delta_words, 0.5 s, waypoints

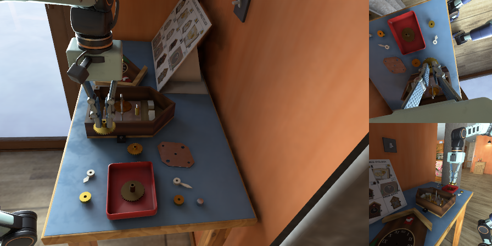R -139 406 447, 0 100 -1, -99 0 -15, 11. Camera 540, 9 66 75, 99 -13 0

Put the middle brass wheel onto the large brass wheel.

R right 6 up 31 away 87 tipaway 0 close 11
